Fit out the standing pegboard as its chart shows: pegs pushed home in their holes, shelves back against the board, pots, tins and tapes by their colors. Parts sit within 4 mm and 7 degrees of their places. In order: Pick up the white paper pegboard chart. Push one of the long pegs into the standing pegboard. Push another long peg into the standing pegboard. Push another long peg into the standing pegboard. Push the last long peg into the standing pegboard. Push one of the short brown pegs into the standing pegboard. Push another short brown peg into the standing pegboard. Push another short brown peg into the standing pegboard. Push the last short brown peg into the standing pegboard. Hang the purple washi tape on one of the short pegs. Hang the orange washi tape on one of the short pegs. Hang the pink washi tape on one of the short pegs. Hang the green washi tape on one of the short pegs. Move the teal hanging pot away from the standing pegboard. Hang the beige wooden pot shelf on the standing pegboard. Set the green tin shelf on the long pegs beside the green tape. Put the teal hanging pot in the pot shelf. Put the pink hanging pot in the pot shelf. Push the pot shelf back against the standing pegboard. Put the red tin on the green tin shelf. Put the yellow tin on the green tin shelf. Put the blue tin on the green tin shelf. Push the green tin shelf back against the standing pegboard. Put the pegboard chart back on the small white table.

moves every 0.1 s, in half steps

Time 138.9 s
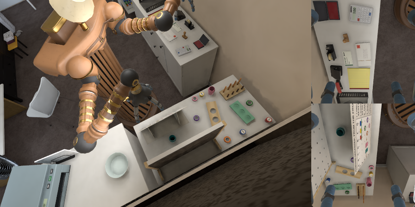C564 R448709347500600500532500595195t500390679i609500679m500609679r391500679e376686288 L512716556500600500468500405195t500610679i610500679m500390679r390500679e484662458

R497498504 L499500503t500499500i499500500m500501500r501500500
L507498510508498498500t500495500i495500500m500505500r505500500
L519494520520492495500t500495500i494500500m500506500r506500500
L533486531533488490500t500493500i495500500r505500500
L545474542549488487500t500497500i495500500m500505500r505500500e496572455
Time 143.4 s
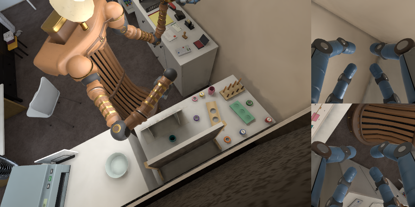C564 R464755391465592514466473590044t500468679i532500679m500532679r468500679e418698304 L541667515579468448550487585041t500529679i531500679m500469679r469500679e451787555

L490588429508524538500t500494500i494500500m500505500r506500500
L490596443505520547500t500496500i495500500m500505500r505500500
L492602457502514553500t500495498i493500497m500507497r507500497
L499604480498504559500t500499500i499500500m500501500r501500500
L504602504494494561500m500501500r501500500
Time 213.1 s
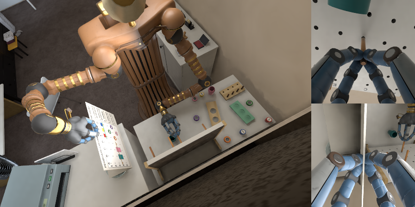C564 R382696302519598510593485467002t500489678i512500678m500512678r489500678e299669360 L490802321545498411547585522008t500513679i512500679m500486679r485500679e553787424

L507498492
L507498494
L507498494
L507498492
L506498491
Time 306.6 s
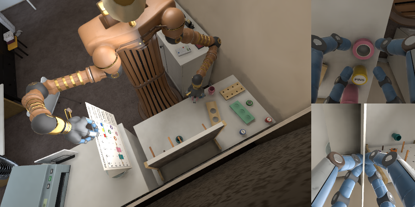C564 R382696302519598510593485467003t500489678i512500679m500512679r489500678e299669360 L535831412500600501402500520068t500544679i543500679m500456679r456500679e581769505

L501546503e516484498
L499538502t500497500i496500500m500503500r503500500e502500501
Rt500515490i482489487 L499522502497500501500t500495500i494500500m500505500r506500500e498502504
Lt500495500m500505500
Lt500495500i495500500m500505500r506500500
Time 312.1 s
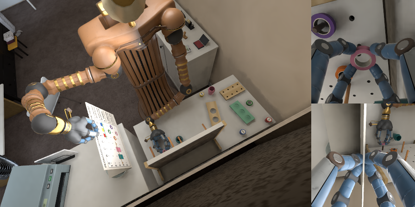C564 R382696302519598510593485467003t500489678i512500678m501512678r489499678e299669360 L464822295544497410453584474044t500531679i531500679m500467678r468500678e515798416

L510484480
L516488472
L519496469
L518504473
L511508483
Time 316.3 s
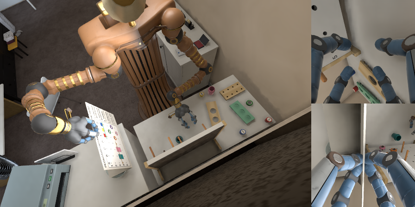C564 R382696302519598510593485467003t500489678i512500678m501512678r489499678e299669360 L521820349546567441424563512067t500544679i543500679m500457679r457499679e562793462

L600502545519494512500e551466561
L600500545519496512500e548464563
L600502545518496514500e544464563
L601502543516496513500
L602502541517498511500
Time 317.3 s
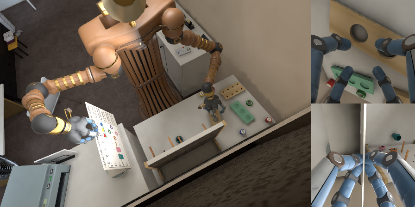C564 R382696302519598510593485467003t500489678i512500678m501512678r489499678e299669361 L575823371530590468411539525067t500544679i543500679m500457679r457499679e583772494

L601504534514500512500e524460525
L602504535514500512500e525460519
L602502535513500512500e525460512
L602502535513500512500e526462506
L603504533513500512500e525462497
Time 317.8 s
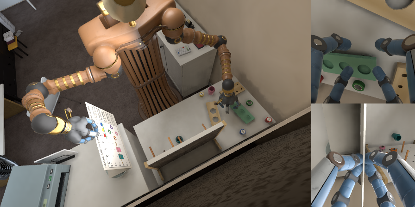C564 R382696302519598510593485467003t500489678i512500678m501512678r489499678e299669361 L603825381519596480407524529067t500544679i543500679m500457679r457499679e589761499

L602504530513500512500e526462489
L602504530513500512500m500499500r499501500e526464483
L605504529513500512500e525466476
L603504529513500512500e526466467
L604506527513500512500e526466457
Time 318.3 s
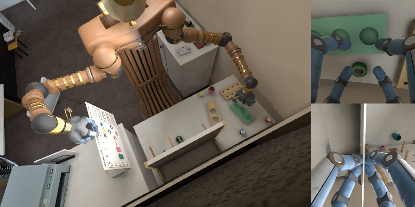C564 R382696302519598510593485467003t500489678i512500678m501512678r489499678e299669361 L631827389507599493406509532067t500544679i543500679m500456679r457500679e596751494

L600508525513500512500e525468448
L579510519510500508500e519476454
L552514515505500504500
L527508509
hold
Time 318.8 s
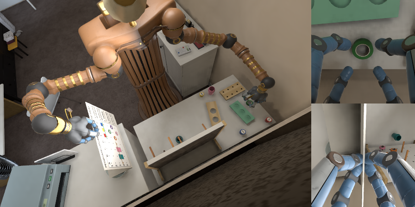C564 R383696302519598510593485467003t500489678i512500678m501512678r489499678e299669361 L649830393499600500405499532068t500544679i543500679m500456679r457500679e600746485

hold
L497500501501500498500
L499504502
L499520502
L499538502
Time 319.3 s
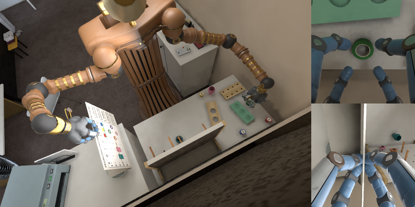C564 R382696302519598510593485467003t500489678i512500678m501512678r489499678e299669361 L649832393500600500405500532068t500544679i543500679m500456679r457500679e600747484

L498544499
L499538502t500497500i496500500m500503500r503500500
L499522502t500495500i494500500m500505500r505500500
Lt500495500i494500500m500505500r505500500
Lt500495500i494500500m500505500r505500500
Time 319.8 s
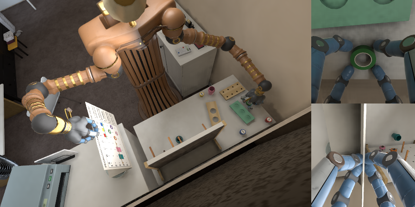C564 R382696302519598510593485467003t500489678i512500678m501512678r489499678e299669361 L649839393500600500405500532059t500539679i539500679m500460679r460500679e598751482

Lt500495500i494500500m500505500r505500500
Lt500495500i494500500m500505500r505500500
Lt500495500i494500500m500505500r505500500
Lt500495500i494500500m500505500r505500500
Lt500498500i497500500m500505500r505500500
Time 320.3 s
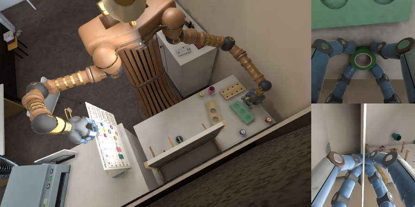C564 R382696302519598510593485467003t500489678i512500678m501512678r489499678e299669361 L649839393500600500405500532047t500532679i532500680m500466679r466500679e598751483

Lt500498499i495500498m500504498r504500498
Lt500495497i491500495m500508496r509500496
Lt500491496i486500494m500512494r512500494
Li487500494
hold
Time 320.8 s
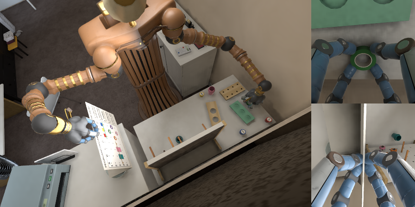C564 R382696302519598510593485467003t500489678i512500678m501512678r489499678e299669361 L649840393500600500405500532044t500531679i531500679m500468679r467500679e598751482

hold
hold
L499498502
L499482502e507486499
L497464501499500497500
L487452499496502494500
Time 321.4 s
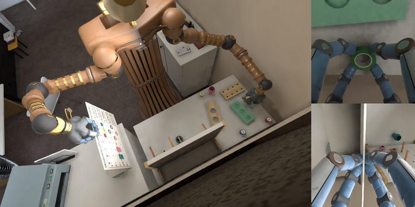C564 R383696302519598510593485467003t500489678i512500678m501512678r489499678e299669361 L649835393501600499405501532044t500531679i531500679m500468679r467500679e599748484

Ri481489488r522506485 L470452494491504490500
L440456482487504484500e489504547
L414466472485506479500e482516549
L401476468485506479500e477526540
L397482467485506483500e478530528
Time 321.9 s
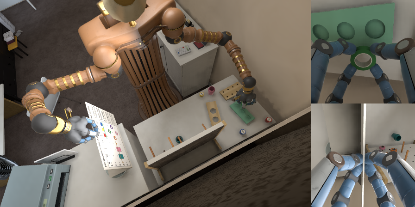C564 R382696302519598510593485467003t500489678i512500678m501512678r489499678e299669361 L629825386518597486409522535044t500531679i531500679m500468679r467500679e595751497

L398486465485506483500e478532517
L396490464485506483500e477534508
L397490467486506486500e478534502
L397492467486506486500e481536494
L397492467487506484500e482536486
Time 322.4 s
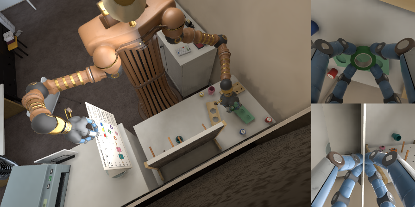C564 R382696302519598510593485467003t500489678i512500678m501512678r489499678e299669361 L602822376532591472416541536044t500531679i531500679m500468679r467500679e589760500

L397492467487506484500e480538479
L398490465487506484500e481538473
L398492465487506484500e482540465
L398490465485508483500e482538460
L398490465484508485500e480538453
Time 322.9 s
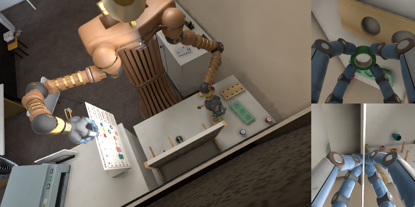C564 R382696302519598510593485467003t500489678i512500678m501512678r489499678e299669360 L574819365543580459426558535044t500531679i531500679m500468679r467500679e584771492

L398490465486506486500e479540446
L399490466487506484500e476538436
L400488464485508483500e473536433
L400486464485508483500e470538430
L400486464485508483500e465538426
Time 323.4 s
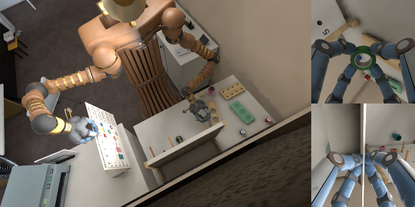C564 R382697302519598510593485467003t500489678i512500678m501512678r489499678e299669360 L546815354551567446438572530044t500531679i531500679m500468678r467500679e577781474

L403486463485508483500e462534424
L404484461484508485500e456532422
L404482461484508485500e452532422
L404482459485508483500e447530423
L405480457483510482500e444526425
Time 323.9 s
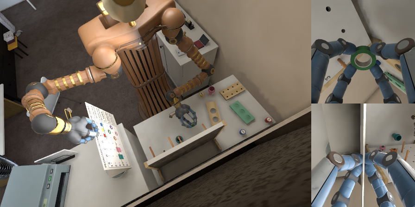C564 R382696302519598510593485467003t500489678i512500678m501512678r489499678e299669360 L519810342556550434452584524044t500531679i531500679m500468679r467500679e564790453

L405478457483510484500e442522429
L406476455483510484500e425532450
L408474454483510482500e414540467
L410474455483512482500
L412472451483512484500t500492496i488500495m499511495
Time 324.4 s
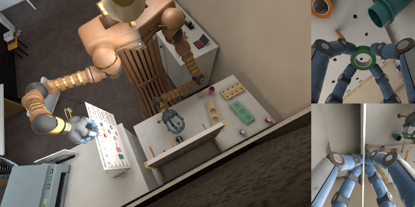C564 R382696302519598510593485467003t500489678i512500678m501512678r489499678e299669361 L494803329556531423467593515044t500531679i531500679m500468678r467500679e543799439

L416470447483512484500
L417468443483514482500e452494437
L421466440482514482500e462484429
L427464436482514482500e467476426
L433462432482516482500e471470428
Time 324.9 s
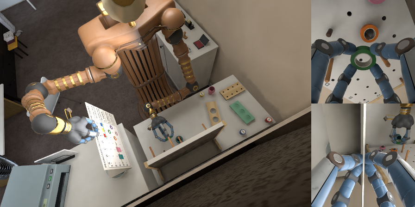C564 R382696302519598510593485467003t500489678i512500678m501512678r489499678e299669360 L471794312551510415484599502044t500531678i531500679m500468678r467501679e528797422

L444462425482516482500e481464430
L457466424483514484500e488464435
L482476439489510489500e495472453
L499486459e502482473
L506492481e505490487
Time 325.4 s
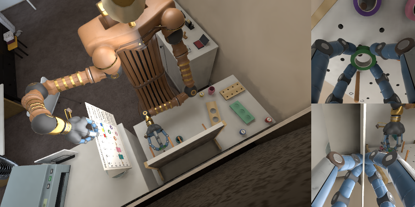C564 R382696302519598510593485467003t500489678i512500678m501512678r489499678e299669360 L463787295545496411494600493044t500531678i531500679m500468678r467501679e524790408

Le504494495
hold
hold
hold
hold
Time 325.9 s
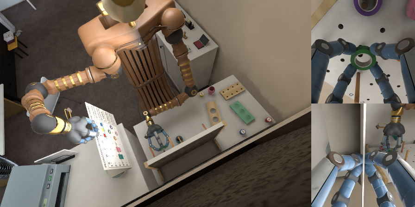C564 R382696302519598510593485467003t500489678i512500678m501512678r489499678e299669361 L464787295544497410494600493044t500531678i531500679m500468678r467501679e525790407

hold
L503498503
hold
hold
Li489501495m501511495r512500495
hold
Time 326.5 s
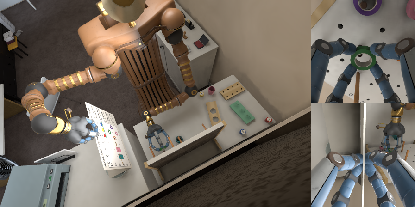C564 R382696302519598510593485467003t500489678i512500678m501512678r489499678e299669361 L464787295544497410494600493044t500531678i531500679m500468678r467501679e525790407

L503494497
L508488486498500499500
L512488475
L515494467
L516500470
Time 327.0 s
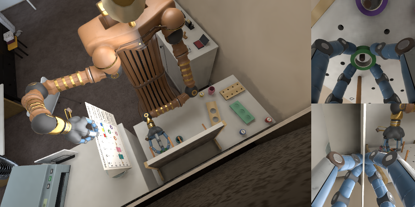C564 R382696302519598510593485467003t500489678i512500678m501512678r489499678e299669361 L466786290545496411494600493044t500531678i531500679m501468678r468500679e525788405

L513506479
L508508490
hold
hold
L501500503
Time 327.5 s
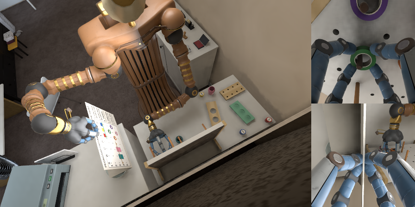C564 R382696302519598510593485467003t500489678i512500678m501512678r489499678e299669361 L468787286544496411494600493044t500531678i531500679m501468678r468500678e525787405

hold
Lt500496499i494500498m499506498r506500498
Lt500501500i500501500m500501500r500501500
Li501500500m500499500r499500500
Lt500502500i501500500m500499500r498500500
Lt500502500i502500500m500498500r498500500
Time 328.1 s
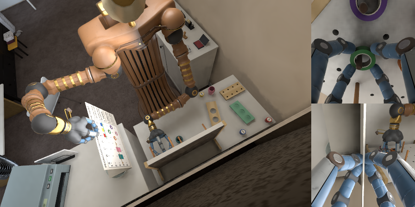C564 R382696302519598510593485467003t500489678i512500678m501512678r489499678e299669361 L468787286544496410494600493048t500533678i533500679m501465679r465500679e525787405

Lt500503500i503500500m500498500r497500500
Lt500508500i509500500m500492499r492500500
Lt500508501
Lt500506500m499495500
Li503500500
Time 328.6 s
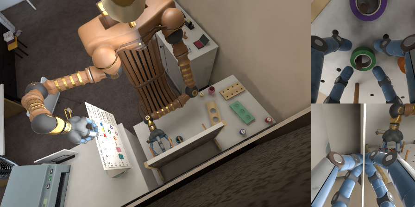C564 R382696302519598510593485467003t500489678i512500678m501512678r489499678e299669361 L468787286544496410494600493065t500542679i542500679m500457679r457500679e525787405

Lt500501500
hold
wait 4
L495498513e500498496
L488498530e497502501
L484498545503504499500
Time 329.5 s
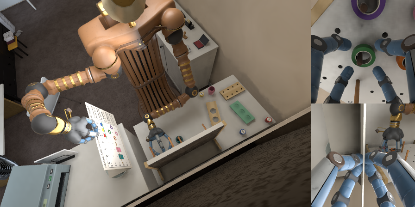C564 R382696302519598510593485467003t500489678i512500678m501512678r489499678e299669361 L466787290544496410494600493066t500543679i543500679m500457679r457500679e526788405

L486498555510508496500
L499500562523514492500e547500523
L517506570534520490500e578488527
L534512572541524489500e591484537
L539520570544524488500e589482540
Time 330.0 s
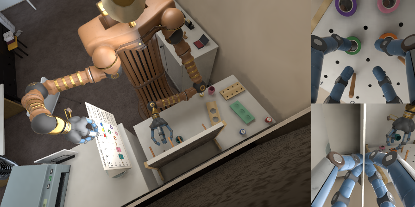C564 R382696302519598510593485467003t500489678i512500678m501512678r489499678e299669361 L469790308528519406504598521065t500543679i543500679m500457679r457500679e542788414

L539524563544524488500e583474536
L536528560543524489500e579466530
L536530555545524490500e573460521
L536532549548524489500e566456512
L535532542547524491500e559452504
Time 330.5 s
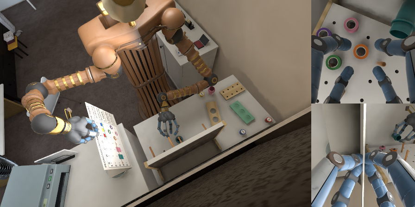C564 R382696302519598510593485467003t500489678i512500678m501512678r489499678e299669361 L477800323510554417523580555065t500543679i543500679m500457679r457500679e563778422

L531532534547524491500
L530530527547524491500
L529526518549524492500
L527522507548524493500
L527518496548524494500
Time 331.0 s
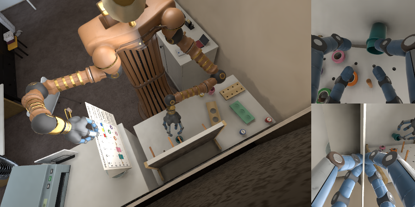C564 R382696302519598510593485467003t500489678i512500678m501512678r489499678e299669361 L485809329500584445544549575065t500543679i543500679m500457679r457500679e574764419

L528512483548522494500
L529506471548522494500e495430427
L530502458550522494500
L531498450550520494500e469428412
L526500452543518496500e465432421
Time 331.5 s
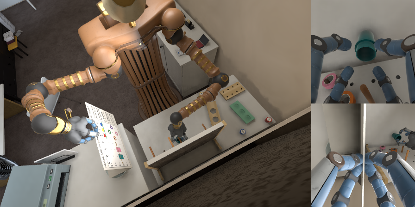C564 R382696302519598510593485467003t500489678i512500678m501512678r489499678e299669361 L493812320499599488562510578065t500543679i543500679m500457679r457500679e572747400

L516508466531514498500e464454440
L509510482518508499500
L504504495507504499500
hold
hold
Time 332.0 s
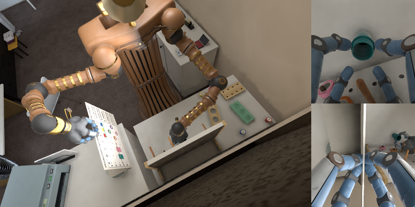C564 R382696302519598510593485467003t500489678i512500678m501512678r489499678e299669361 L494814316500600500566500575065t500543679i543500679m500457679r457500679e567740392

hold
L499520502
L499540502
L499546502
L501538503t500497500i497500500m500503500r503500500
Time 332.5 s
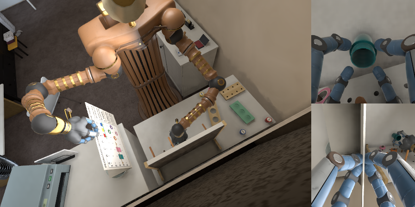C564 R382696302519598510593485467003t500489678i512500678m501512678r489499678e299669361 L494822316500600501566500575065t500542679i543500679m500458679r457500679e565744392

L501522503t500495500i494500500m500505500r505500500
Lt500495500r505500500
Lt500495500i494500500m500505500r505500500
Lt500495500i494500500m500505500r505500500
Lt500495500i494500500m500505500r505500500
